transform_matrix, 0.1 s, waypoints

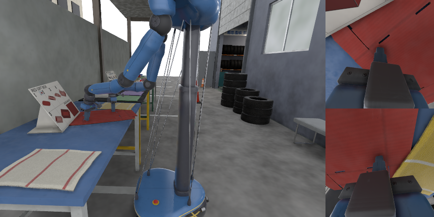R 466 -301 815, 0 0 -100, 42 -91 0, 0. L 597 -54 819, 23 -11 -97, -42 -91 0, 0. Base. Camera 88 1158 1232, -3 -97 -26, -100 3 3
right matrix: 0.909 0.417 0.003 0.466 0.417 -0.909 -0.003 -0.301 0.002 0.004 -1.000 0.815; gripper: 0.000
left matrix: 0.876 -0.423 0.231 0.597 -0.408 -0.906 -0.112 -0.054 0.257 0.004 -0.966 0.819; gripper: 0.000
base: 0.000 0.000 0.000

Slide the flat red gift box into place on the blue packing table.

right matrix: 0.912 0.411 -0.005 0.468 0.411 -0.912 -0.005 -0.301 -0.006 0.003 -1.000 0.811
left matrix: 0.881 -0.414 0.230 0.598 -0.402 -0.910 -0.101 -0.054 0.251 -0.004 -0.968 0.811
base: 0.000 -0.001 0.000
